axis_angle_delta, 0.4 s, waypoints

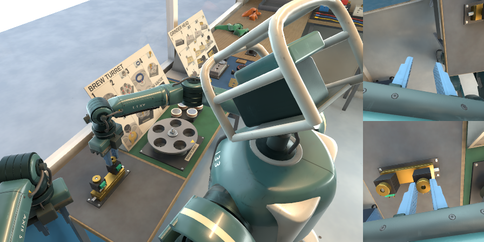R 495 90 106, 1 1 -100, 23 -97 0, 25. L 391 341 171, 0 1 -100, -26 -97 -1, 40. Base. Camera -30 390 761, 46 -60 -66, -79 -61 0

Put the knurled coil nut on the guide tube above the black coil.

right position: 0.0 0.1 -0.5; gripper: 1.9
left position: 0.0 0.0 0.0
base: 0.0 0.0 0.0
